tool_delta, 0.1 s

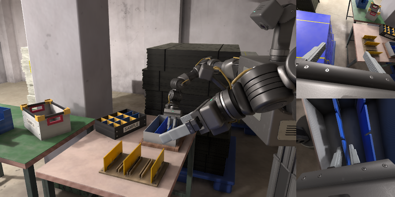R 150 614 1350, -14 92 -37, -94 0 35, 21. L 69 225 497, -72 56 40, 50 1 87, 110. Camera 681, 0 30 96, 100 0 0

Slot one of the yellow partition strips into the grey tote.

R512500476 L500500500
